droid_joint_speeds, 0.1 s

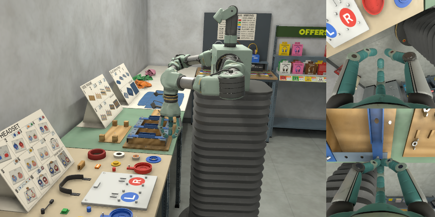R joints 73 50 -95 134 -143 102 -1, 337 -205 92, 0 0 -100, -57 -82 0, 0, tips 0 -8 147, 7 4 147, -7 4 148. L joints 106 87 -111 130 -125 103 -78, 315 411 187, 0 0 -100, 0 -100 0, 21, tips 0 19 146, 16 -9 147, -16 -9 147. Torso joints 433. Base. Camera 276 1729 702, 5 -96 -29, -100 -6 1

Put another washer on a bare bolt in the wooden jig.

[0.00, 0.00, 0.00, 0.00, 0.00, 0.00, 0.00, 1.00, 0.000, 0.000, 0.000, 0.000, 0.000, 0.000, 0.000, 0.000, 0.000, 0.00, 0.00, 0.00, 0.00, 0.00, 0.00, 0.00, 0.85, 0.000, 0.000, 0.000, 0.000, 0.000, 0.000, 0.000, 0.000, 0.000, 0.000, 0.000, 0.000, 0.00]
